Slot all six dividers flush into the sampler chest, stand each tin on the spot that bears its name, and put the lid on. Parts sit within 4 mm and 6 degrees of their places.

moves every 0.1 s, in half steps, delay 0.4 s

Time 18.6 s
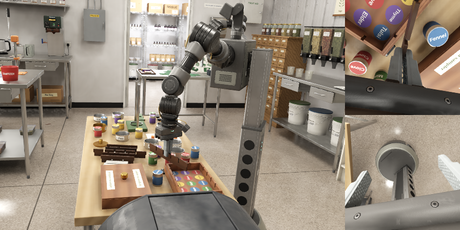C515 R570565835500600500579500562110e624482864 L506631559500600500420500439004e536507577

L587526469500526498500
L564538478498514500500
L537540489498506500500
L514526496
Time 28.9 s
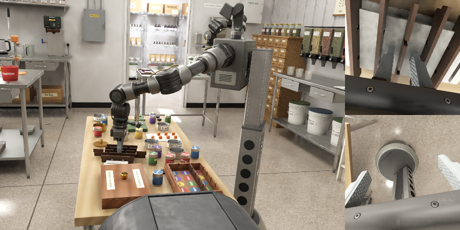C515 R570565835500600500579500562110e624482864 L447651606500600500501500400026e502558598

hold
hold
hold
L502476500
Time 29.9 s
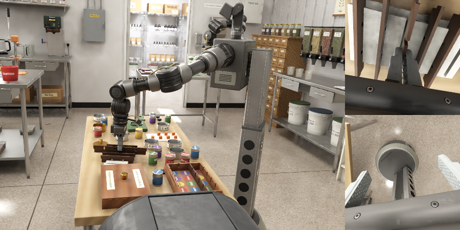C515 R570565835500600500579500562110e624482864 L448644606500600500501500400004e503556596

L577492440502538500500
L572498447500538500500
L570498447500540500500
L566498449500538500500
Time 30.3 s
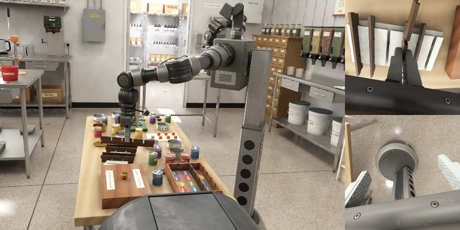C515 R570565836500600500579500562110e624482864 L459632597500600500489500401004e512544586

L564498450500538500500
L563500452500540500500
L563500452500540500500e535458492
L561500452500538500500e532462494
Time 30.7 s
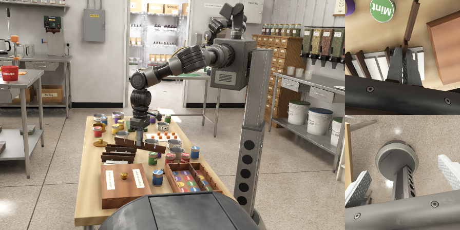C515 R570565835500600500579500562110e624482864 L474631586500600500462500407004e524531578

L561498452500538500500e528462497
L564498450500538500500e530464496
L565500452500540500500e526466499
L566500449500540500500e524472499
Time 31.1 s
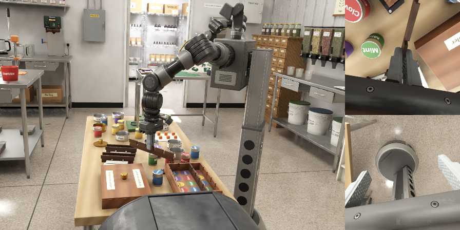C515 R570565835500600500579500562110e624482864 L487631576500600500438500422004e532520576

L570500447500540500500e518472502
L572502445500538500500e518480500
L576506444500536500500
L575516440500532500500
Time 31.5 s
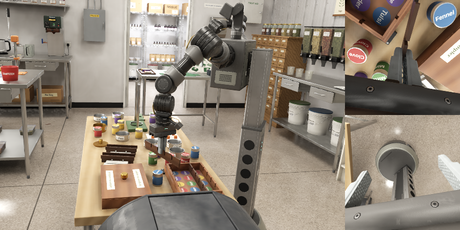C515 R570565835500600500579500562110e624482864 L500631565500600500418500442004e538513575

L575528440500526500500
L553538459500516500500
L529540476
L511528493
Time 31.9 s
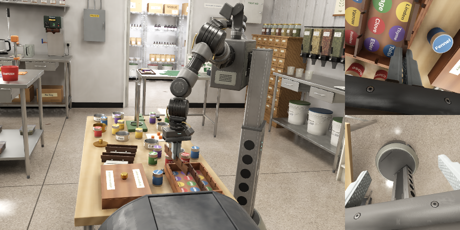C515 R570565835500600500579500562110e624482864 L515632554500600500406500466004e542508575

hold
hold
hold
hold
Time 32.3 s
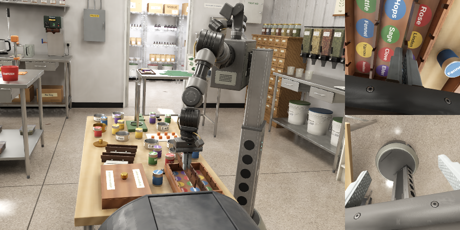C515 R570565835500600500579500562110e624482864 L525640546500600501403500476004e541513574

L500502498500502500500
L500504498500504500500
L500506500
L502506500500502500500
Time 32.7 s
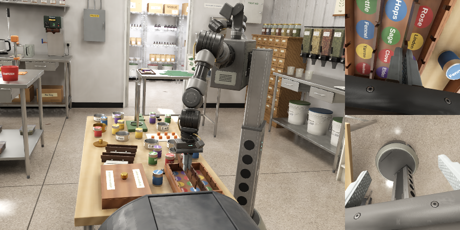C515 R570565836500600500579500562110e624482864 L525640546500600500403500476004e541514574

L500508500
L500508500
L500508502
L500510500
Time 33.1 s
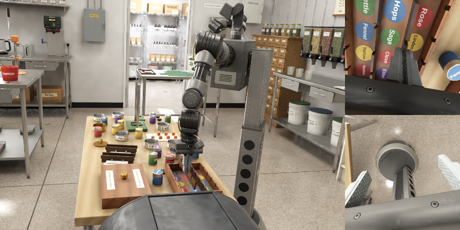C515 R570565835500600500579500562110e624482864 L525641546500600500403500478004e540515574

L500512500
L500512500
L498510500
L498510500
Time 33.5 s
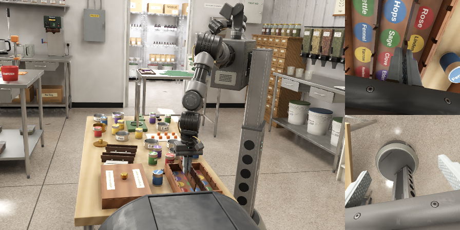C515 R570565835500600500579500562110e624482864 L525643546500600500402500478004e540517574

L500510500
L500508500
L500504500
L502502502
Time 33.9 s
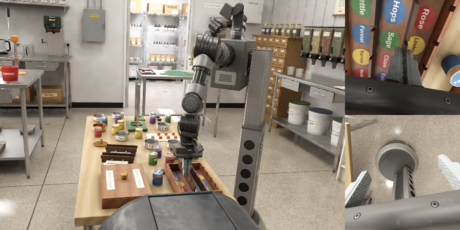C515 R570565835500600500579500562110e624482864 L525645546500600500402500478004e539519574

L504502501
L504502501
hold
L500502500
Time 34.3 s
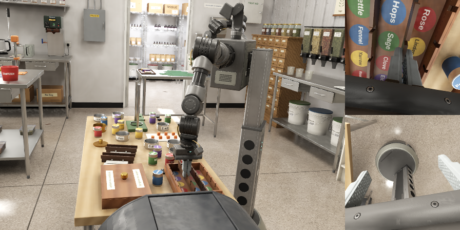C515 R570565835500600500579500562110e624482864 L525647546500600500402500478004e538520574

L500506500
L498510500
L498510500
L500512500
L500512500
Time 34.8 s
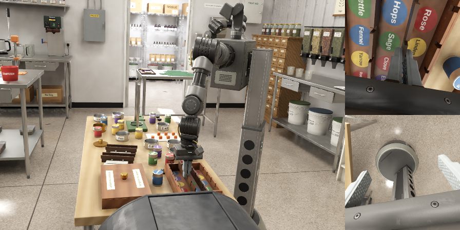C515 R570565835500600500579500562110e624482864 L525647546500600500402500478004e538521574

L500512500
L500508500
L500504500
L500504500
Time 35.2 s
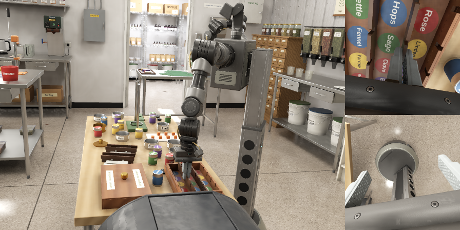C515 R570565835500600500579500562110e624482864 L525650546500600500402500478004e536523574

hold
hold
L500500500
hold
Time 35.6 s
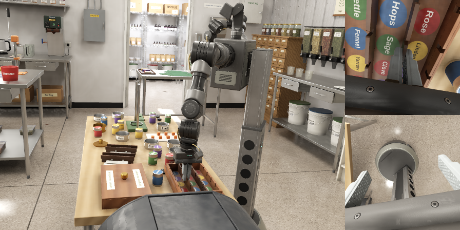C515 R570565836500600500579500562110e624482864 L525651546500600500402500478004e536524574

hold
hold
L500500500500500500516
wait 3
L500496500
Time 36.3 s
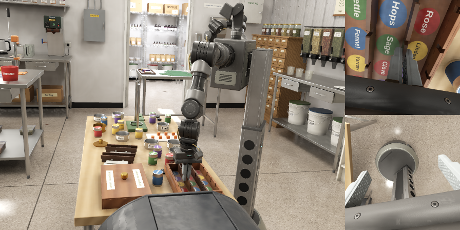C515 R570565835500600500579500562110e624482864 L525651546500600500402500478006e536524574

L500480500
L500456502500500500512
L493430511
L483418524500498500500
L465430545500490500500
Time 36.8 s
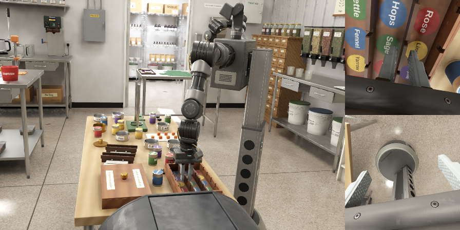C515 R570565835500600500579500562110e624482864 L525651546500600500402500478020e536524574

L447450561500480500500
L439472564500470500500
L441488558502464498500
L440498554502462500500
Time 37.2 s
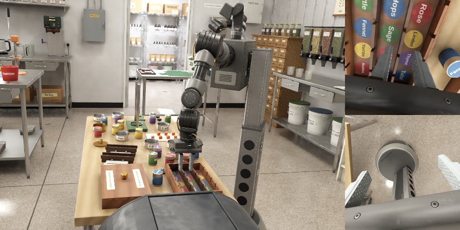C515 R570565835500600500579500562110e624482864 L523638548500600500403500477032e541512574

L442500550500464500500
L443500547500464500500
L443500543500462500500
L442502539500462500500
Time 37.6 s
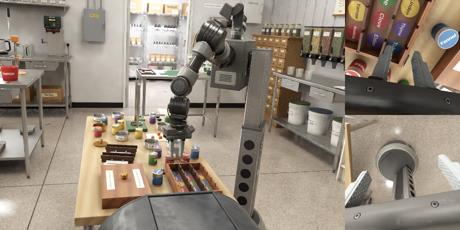C515 R570565836500600500579500562110e624482864 L511631562500600500410500456032e541508575

L442500535500464500500
L442500533500464500500
L441500531500464500500
L441500529500462500500
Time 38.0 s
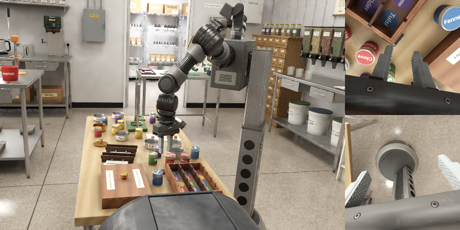C515 R570565835500600500579500562110e624482864 L500631570500600500423500436032e538512575

L439500530500464500500
L435500526500464500500
L432502524500464500500
L430502523500462500500
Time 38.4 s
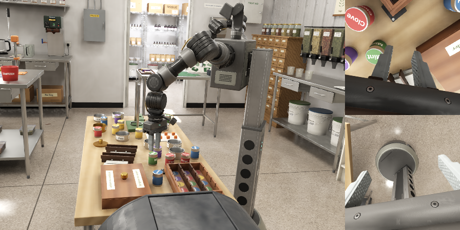C515 R570565835500600500579500562110e624482864 L487631578500600500445500416032e531521576

L428502521500464500500
L422504518500464500500
L419512516500466500500
L417528514498472500500
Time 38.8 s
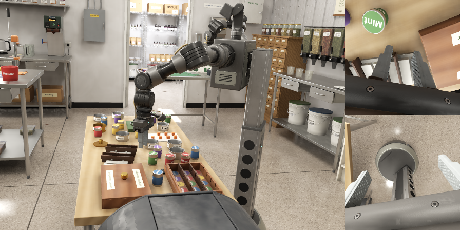C515 R570565835500600500579500562110e624482864 L475631583500600500466500406032e526528577

L423540512498480500500
L446546507498490500500
L474542501
L492526499498500502500
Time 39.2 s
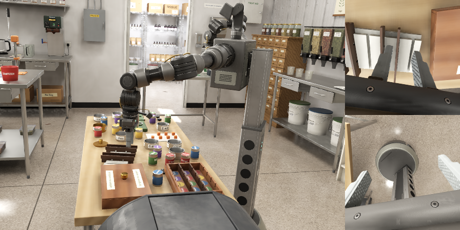C515 R570565835500600500579500562110e624482864 L457633587500600501494501400032e511546586

hold
hold
hold
hold
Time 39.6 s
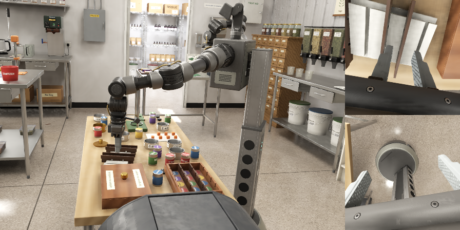C515 R570565836500600500579500562110e624482864 L448641589501600500501500400032e504553594

L500502500
L500506498
L500508498
L498510500
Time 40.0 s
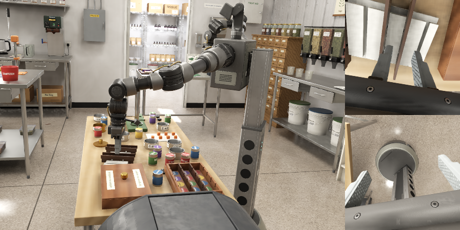C515 R570565835500600500579500562110e624482864 L448642588500600500501500400032e504553594

L500510500
L500510500
L500510500
L500512500
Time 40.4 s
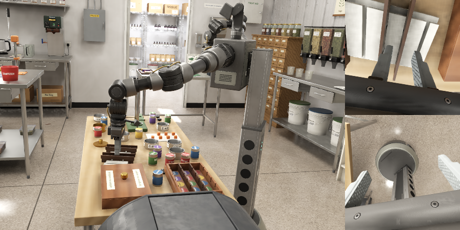C515 R570565835500600500579500562110e624482864 L447643588500600500501500400032e504554594

L500512500
L500510500
L502510500
L502510500
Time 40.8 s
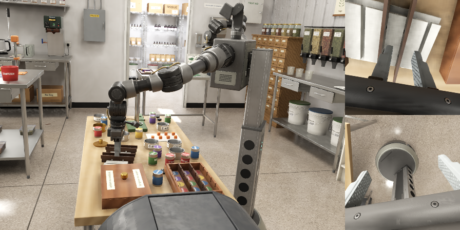C515 R570565835500600500579500562110e624482864 L447645588500600500501500400032e503556595

L500510500
L498510500
L500510500
L500510500
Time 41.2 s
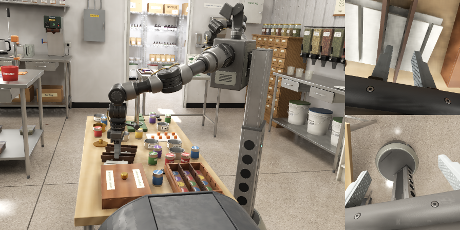C515 R570565835500600500579500562110e624482864 L447647588500600500501500400032e503556596

L500508500
hold
hold
L500500500500500500468
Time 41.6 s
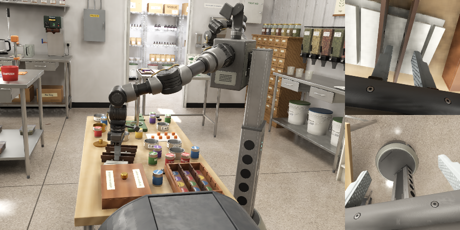C515 R570565835500600500579500562110e624482864 L447650588500600500501500400032e502558597

hold
hold
hold
hold
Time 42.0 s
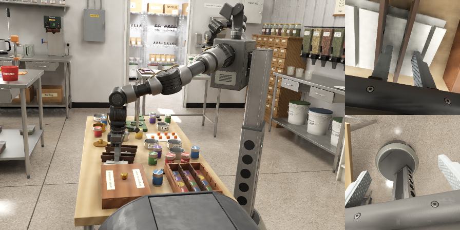C515 R570565835500600500579500562110e624482864 L447651588500600500501500400032e502558597

hold
hold
hold
L500478500
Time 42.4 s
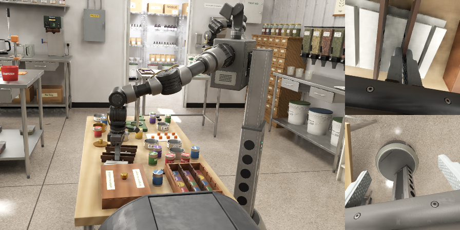C515 R570565835500600500579500562110e624482864 L447651588500600500501500400004e502558597

L502454500e510466481
L511428493
L526416485
L552428467502498500500
L574452450502496500500
L587476441502496500500
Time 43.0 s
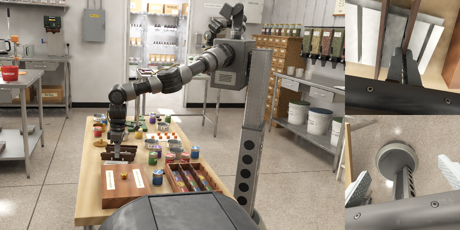C515 R570565835500600500579500562110e624482864 L447647588500600500501500400004e503555596

L591488438500494500500
L593496438500494498500
L593498440500494498500
L593498440500494500500
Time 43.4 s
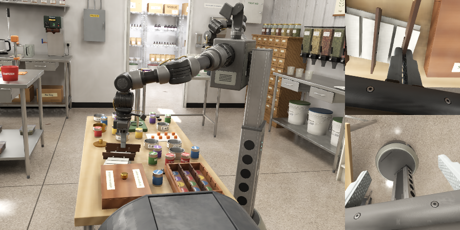C515 R570565836500600500579500562110e624482864 L457633582500600500502500400004e514543585

L593498438502492502500e551440486
L593500438502492500500
L591500438500492500500
L593500436500492500500
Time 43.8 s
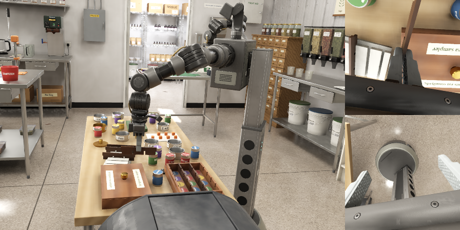C515 R570565835500600500579500562110e624482864 L475631569500600499506499400004e526528577

L591500438500494500500
L591498438500494500500
L591498438500494500500
L591502438500492500500
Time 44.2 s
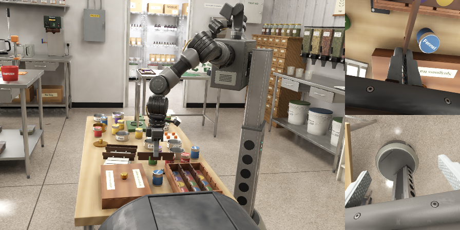C515 R570565835500600500579500562110e624482864 L495631556500600500512500401004e535517575

L591508438498494500500
L587518441498496500500
L580528448500496500500
L556538465
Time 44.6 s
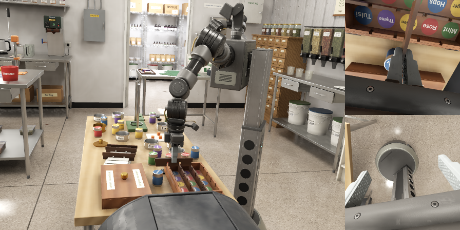C515 R570565835500600500579500562110e624482864 L514631543500600500516501401004e542512574

L530540480
L509526493
L502510498
hold
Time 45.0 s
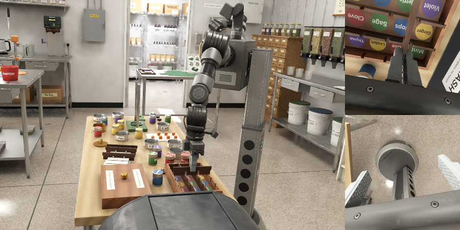C515 R570565835500600500579500562110e624482864 L531635531499600500520500402004e547515572

hold
hold
hold
L502502500500498500500
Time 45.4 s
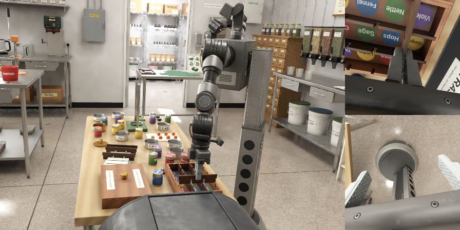C515 R570565835500600500579500562110e624482864 L535640529500600500521500402004e547521571

L502506500500496500500
L500508500
L500510500
L500508500
